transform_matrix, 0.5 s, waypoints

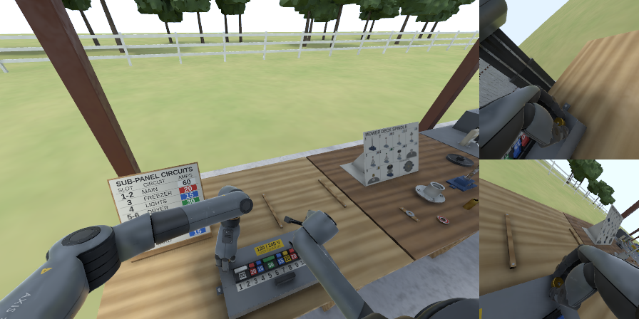R 404 -387 71, 1 0 -100, 67 -74 1, 17, tips 17 29 123, 25 62 124, 6 63 125, -14 42 56. L 403 -54 72, 0 -1 -100, 93 -38 1, 15, tips 18 -33 123, 25 -62 124, 6 -67 125, -14 -43 56. Base. Camera 135 -24 706, 75 -24 -61, -30 -95 0
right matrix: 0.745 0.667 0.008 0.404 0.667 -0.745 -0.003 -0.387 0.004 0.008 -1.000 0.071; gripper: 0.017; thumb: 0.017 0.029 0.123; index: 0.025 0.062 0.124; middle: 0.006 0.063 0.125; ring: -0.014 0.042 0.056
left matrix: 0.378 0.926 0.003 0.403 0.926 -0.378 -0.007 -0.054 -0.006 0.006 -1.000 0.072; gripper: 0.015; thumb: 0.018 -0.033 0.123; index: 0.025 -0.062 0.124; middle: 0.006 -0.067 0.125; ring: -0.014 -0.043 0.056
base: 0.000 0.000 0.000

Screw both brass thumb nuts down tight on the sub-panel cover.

right matrix: 0.648 0.761 0.001 0.402 0.761 -0.648 0.000 -0.388 0.001 0.001 -1.000 0.073; gripper: 0.020; thumb: 0.017 0.028 0.123; index: 0.025 0.063 0.125; middle: 0.006 0.066 0.125; ring: -0.013 0.042 0.057
left matrix: 0.265 0.964 0.004 0.399 0.964 -0.265 -0.005 -0.060 -0.004 0.005 -1.000 0.074; gripper: 0.018; thumb: 0.018 -0.031 0.124; index: 0.025 -0.064 0.124; middle: 0.006 -0.068 0.125; ring: -0.013 -0.042 0.057
